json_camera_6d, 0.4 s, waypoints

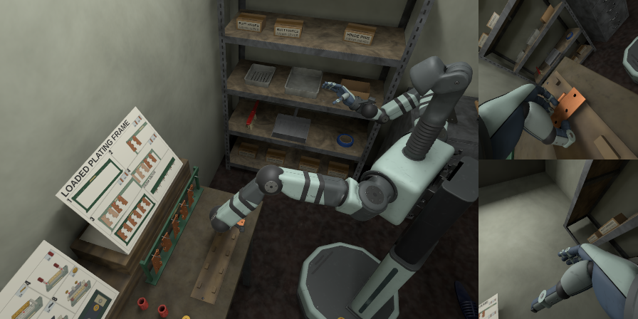R 392 -285 1323, -92 14 -36, -27 -90 34, 81, tips 13 -10 103, 18 89 104, 3 90 105, -11 90 102. L -27 252 1266, 1 69 73, -30 70 -65, 21, tips 14 -16 91, 14 -62 91, 5 -36 63, -8 -34 56. Base. Camera 1103, -1 -69 -73
{"right": {"position": [0.392, -0.285, 1.323], "rotation": [0.277, -0.413, -0.867, -0.268, -0.900, 0.343], "gripper": 0.081, "thumb": [0.013, -0.010, 0.103], "index": [0.018, 0.089, 0.104], "middle": [0.003, 0.090, 0.105], "ring": [-0.011, 0.090, 0.102]}, "left": {"position": [-0.027, 0.252, 1.266], "rotation": [0.953, 0.209, -0.217, -0.301, 0.696, -0.652], "gripper": 0.021, "thumb": [0.014, -0.016, 0.091], "index": [0.014, -0.062, 0.091], "middle": [0.005, -0.036, 0.063], "ring": [-0.008, -0.034, 0.056]}, "base": [0.000, 0.000, 0.000]}

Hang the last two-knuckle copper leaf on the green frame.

{"right": {"position": [0.392, -0.285, 1.323], "rotation": [0.278, -0.413, -0.867, -0.267, -0.901, 0.343], "gripper": 0.081, "thumb": [0.013, -0.010, 0.103], "index": [0.018, 0.089, 0.104], "middle": [0.003, 0.090, 0.105], "ring": [-0.011, 0.090, 0.102]}, "left": {"position": [-0.027, 0.252, 1.266], "rotation": [0.954, 0.209, -0.217, -0.301, 0.696, -0.652], "gripper": 0.015, "thumb": [0.014, -0.020, 0.090], "index": [0.015, -0.056, 0.091], "middle": [0.005, -0.036, 0.061], "ring": [-0.008, -0.034, 0.054]}, "base": [0.000, 0.000, 0.000]}
